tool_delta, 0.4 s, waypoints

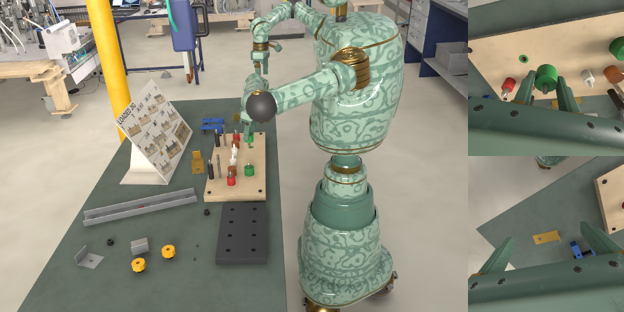R 77 615 1742, -1 100 0, -32 0 -95, 110. L 0 724 1389, -18 98 9, -44 0 -90, 35. Base. Camera 1693, -4 50 86, 100 8 0

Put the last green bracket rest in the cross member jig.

R500500500500500500500 L490448528503500513490 B500500500
